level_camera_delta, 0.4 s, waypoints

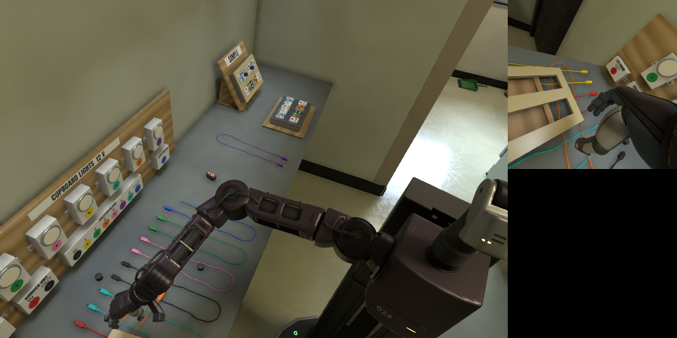R -246 918 326, 0 100 0, -96 0 -27, 46, tips 13 10 104, 20 68 106, 5 69 105, -8 34 55, -18 32 50. Base. Camera 1026, 7 70 71, 99 -10 0

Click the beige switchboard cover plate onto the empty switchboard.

R505500489500488500501t500500500i500500500m500500500r500500499l500500500 B500500500
